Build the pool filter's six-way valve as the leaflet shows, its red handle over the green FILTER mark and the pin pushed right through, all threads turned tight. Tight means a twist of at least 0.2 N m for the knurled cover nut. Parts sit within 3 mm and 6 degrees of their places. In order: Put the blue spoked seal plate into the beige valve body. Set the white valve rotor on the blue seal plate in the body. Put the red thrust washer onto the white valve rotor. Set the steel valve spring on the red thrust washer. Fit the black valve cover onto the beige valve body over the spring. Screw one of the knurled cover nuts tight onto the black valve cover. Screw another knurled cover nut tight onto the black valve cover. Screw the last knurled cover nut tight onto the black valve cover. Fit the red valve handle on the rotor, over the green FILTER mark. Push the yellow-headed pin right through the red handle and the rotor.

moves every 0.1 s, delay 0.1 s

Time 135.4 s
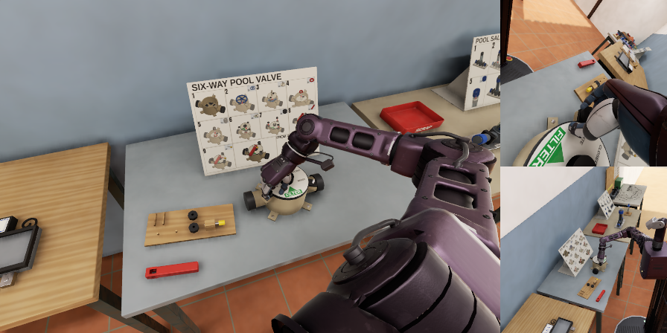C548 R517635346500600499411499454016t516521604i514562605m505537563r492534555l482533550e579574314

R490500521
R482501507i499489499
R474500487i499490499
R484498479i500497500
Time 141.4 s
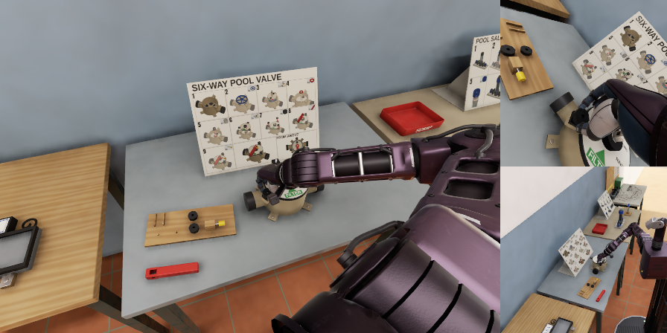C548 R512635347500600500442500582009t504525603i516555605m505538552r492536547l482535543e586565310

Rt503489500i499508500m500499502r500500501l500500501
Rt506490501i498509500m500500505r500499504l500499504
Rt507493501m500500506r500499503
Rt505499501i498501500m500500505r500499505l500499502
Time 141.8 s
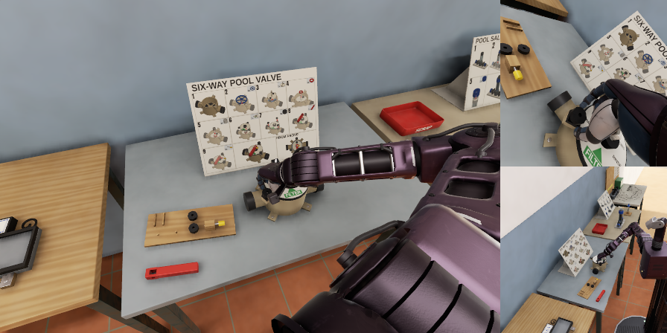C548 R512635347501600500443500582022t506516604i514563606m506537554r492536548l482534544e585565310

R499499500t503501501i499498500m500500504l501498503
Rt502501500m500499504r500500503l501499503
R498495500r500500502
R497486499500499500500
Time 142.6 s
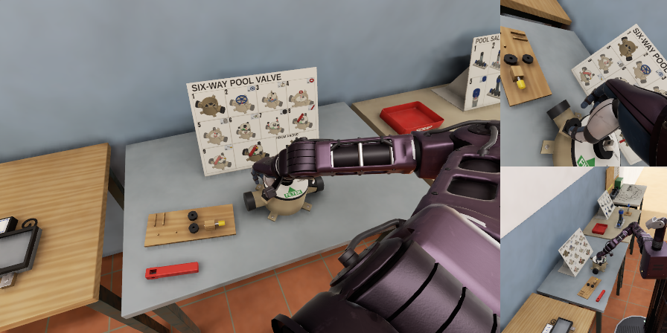C548 R507628347501600501437500578023t512515604i513564606m505537562r492534555l482532550e584566311

R459510495500482500500
R458514495500482500500
R459515495500483500500
R459515494500483500500
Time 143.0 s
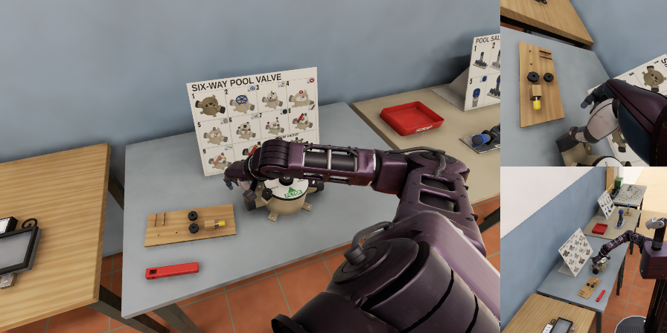C548 R490632345501600500419500559023t512515604i513564606m505537562r492534555l482532550e574583314

R459515494500482500500
R459515495500482500500
R461514495500484501500
R465513495501485501500
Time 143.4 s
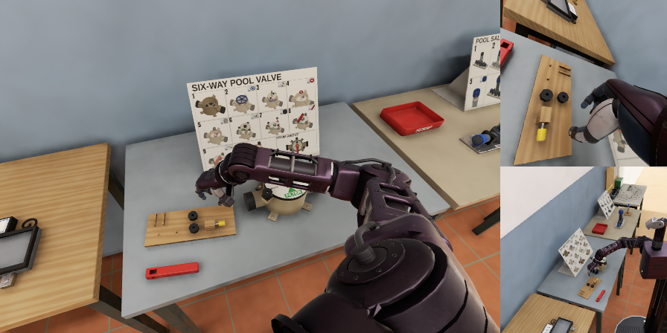C548 R472639343501600500406501535023t512515604i513564606m505537562r492534555l482532550e558594318

R472510496501488500500
R480506497500491500500
R488503497500495501500
R495501498
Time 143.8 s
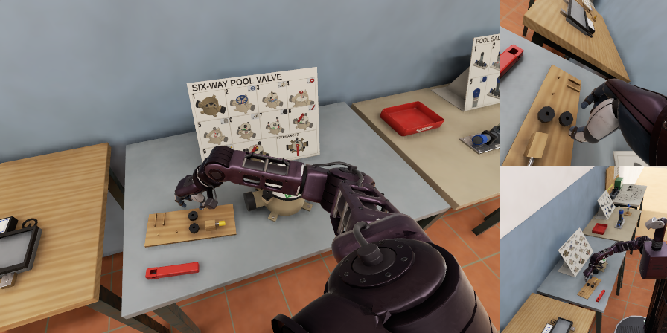C548 R460644342501600500401501517023t512515604i513564606m505537562r492534555l482532550e546598319

hold
hold
R500508499
R500516498
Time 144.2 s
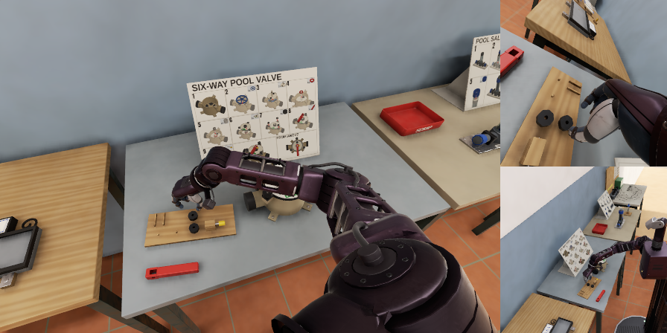C548 R459644341500600500401500516023t512515604i513564606m505537562r492534555l482532550e545598319

R499518498
R499518499t500505500i500494500
R500516499t500511500i500488500
R500513499t500511500i500487500
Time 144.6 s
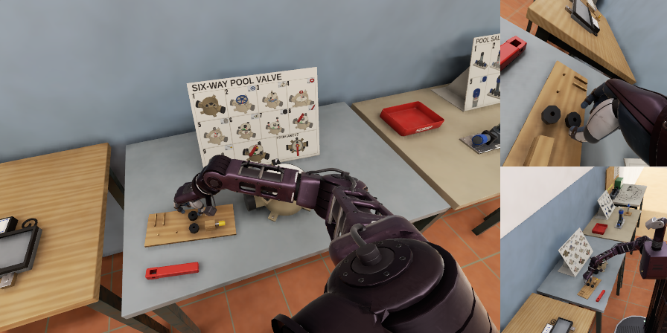C548 R459650341500600500401500516023t512515604i513564606m505537562r492534555l482532550e544601317

R500507499t500509500i500494500
Rt501501500i501496499
R500501499t501506498i501491497m500500499r500500499l500501499
Rt501511496i502486495m500500497r500500497l501500498
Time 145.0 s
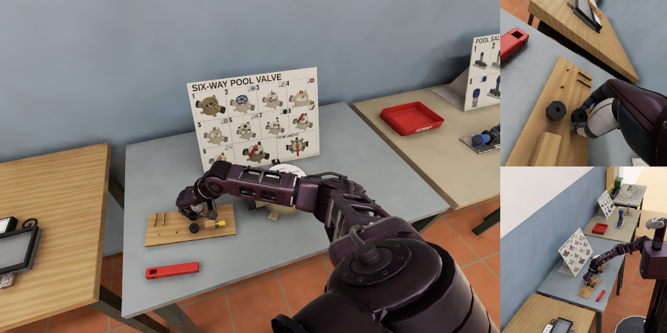C548 R459655341500600500401500516012t512522605i513556606m506537562r492534555l482532550e544602317

Rt501513496i502486495
Rt501515496i502486496m500500497l501500498
Rm500500497r500500498l500500498
Rr500500498
R500499499m500500497r500500498l500500498
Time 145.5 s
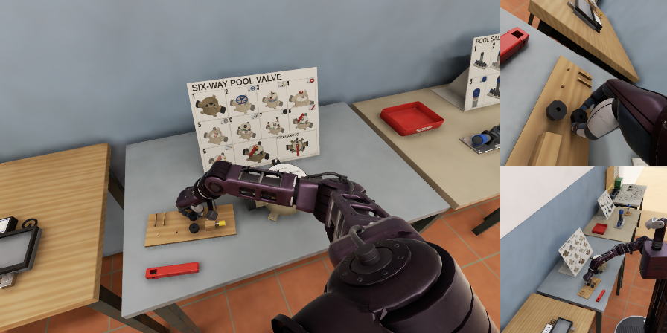C548 R459655341500600500401500516011t512522604i513554605m506537558r492534552l483533547e544602317

R500491500
R503482502t502514496m500500498r500500498l500501498
R514475509500501500500m500500498r500500498
R527473516500503500500
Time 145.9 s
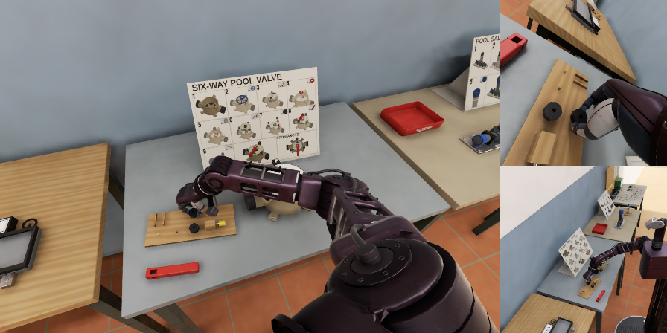C548 R460652342500600500401500516011t512522604i513554606m506537555r492533550l482533545e545601317

R536478521500504500500
R540482524500505500500m500501498r500501499l500501499
R540484524500505499500
R541485524500505499500
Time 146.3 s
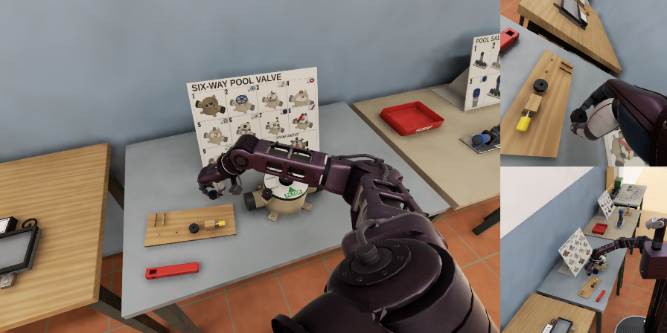C548 R476641352500600501403500523011t513522604i513554606m506537553r492534548l482534544e557592319

R541485525500505500500
R542484526500505500500r499501499
R542484525500505500500
R541485525500505500500
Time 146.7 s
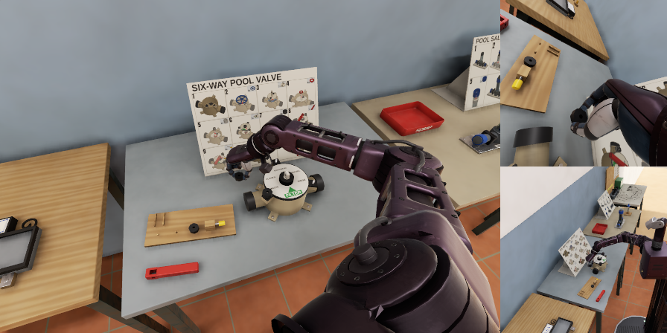C548 R495634363500600500405500530011t513522604i513554606m506538552r492535548l482535543e568583318

R541486525500505499500
R541488525500505499500
R537490522500504500500
R531493518500503500500
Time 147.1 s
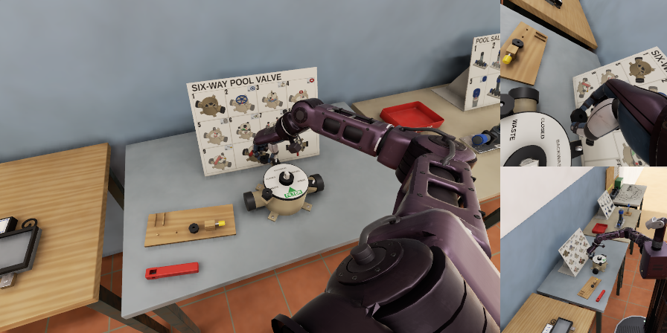C548 R513629374500600500407500537011t513522604i513554606m506538552r491535547l482535543e575575316

R520502512500503499500
R509509506
R502508501
hold
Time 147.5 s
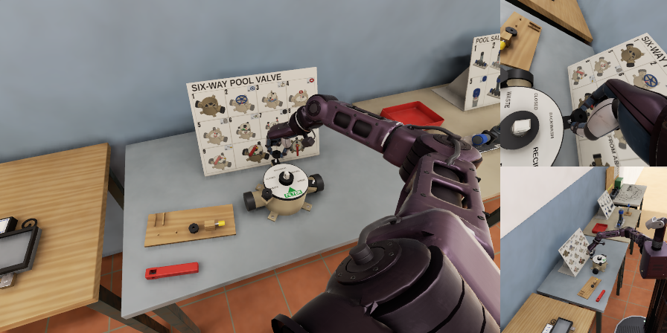C548 R520630379500600500408500540011t513522604i513554606m506538552r491535547l482535543e576574316

hold
R500499499
Rt500514496r500501499
R499501499
R498503499
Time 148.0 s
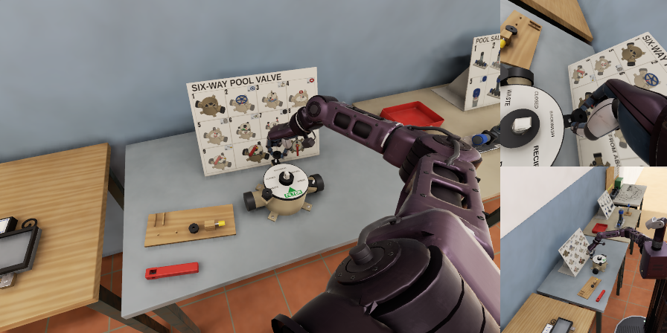C548 R521631379501600500408501540011t512522604i512554606m506538552r491536547l482535543e576575316

R498504499
R499503499
R499503499
R499503499
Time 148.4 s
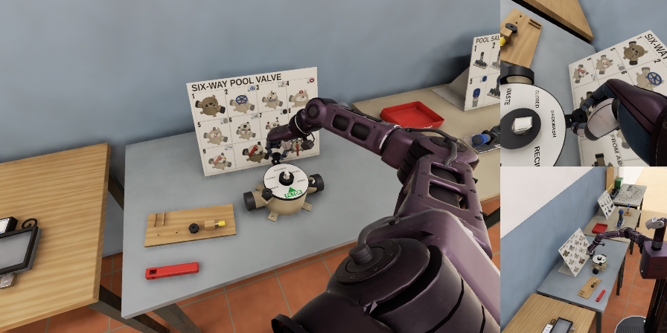C548 R520632379501600500408501540011t512522604i512555606m506538552r491536547l482535543e576576316

R499504499
R500504499
R500502499
hold
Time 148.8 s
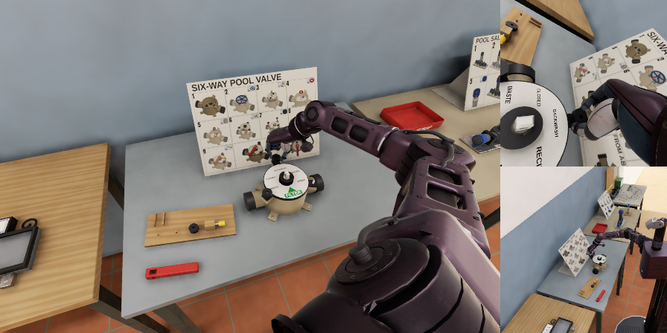C548 R520634379501600500408501540011t512522604i512555606m506538552r491536547l482535543e575577316

hold
Rt501507499i501492498
Rt499500500i500499500
R499499499t500498500i500502500
Rt500496500i500504500
Rt500496500i500505500
hold
Rt501500500i500503500m500499504r500500501l500499503
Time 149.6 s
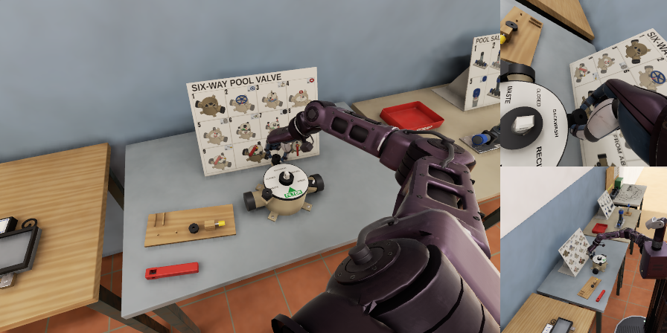C548 R520634379501600500408501540017t512518604i512558606m506538552r491536547l482535543e575577316

Rm500499505r500498505
R499499499t501501500m499500506r500499504l501498503
Rm499500505r500499506l501499504
R499499499m500500505
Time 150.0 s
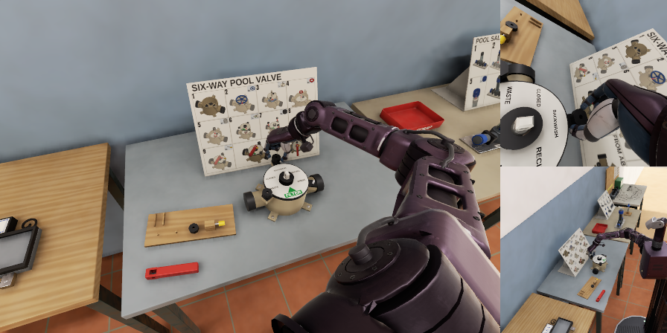C548 R520634379501600500408501540019t512518604i512561606m505537558r492534551l482533546e575577316

Ri500499499m500499503r500499504l500500503
Rm500500502r500500502
Ri500499500m500500501
R501500494r500500501
R505501485
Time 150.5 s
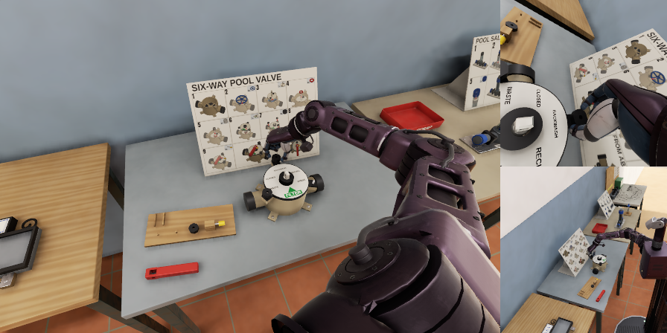C548 R520634379501600500408501540018t512518604i513561605m505537562r492534555l482533550e575577316

R508501488
R509500502
R510500513i500497499
R513500517i499494499e492504506
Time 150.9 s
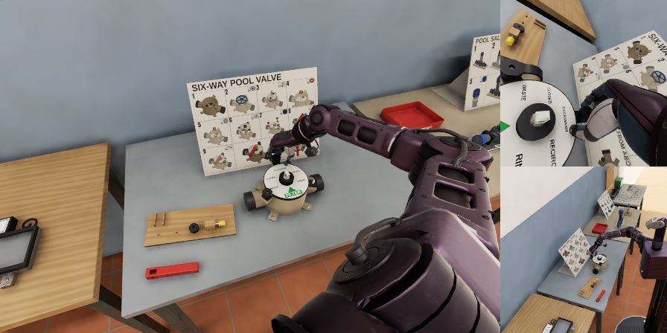C548 R523634376500600500408500540020t512518604i513565606m505537562r492534556l482533550e578574314

R502501517i499490499e488505507
R480500514i500489499e479512511
R470499504i500496499
R480499491i500501500
